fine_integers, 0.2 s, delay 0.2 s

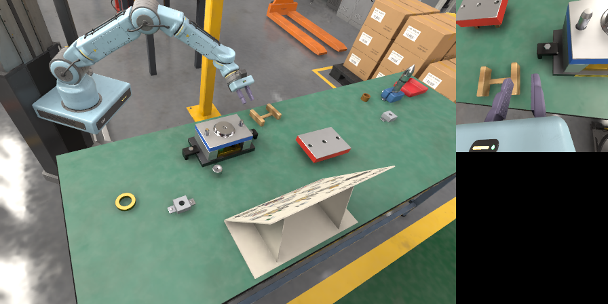R 777 103 109, 67 -49 -56, -59 -81 0, 32. Camera 855 -786 765, -8 66 -74, 96 26 13
77730,10348,10857,24185,-7856,12900,3206

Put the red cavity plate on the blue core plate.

80262,14871,5777,23565,-8691,12683,3206
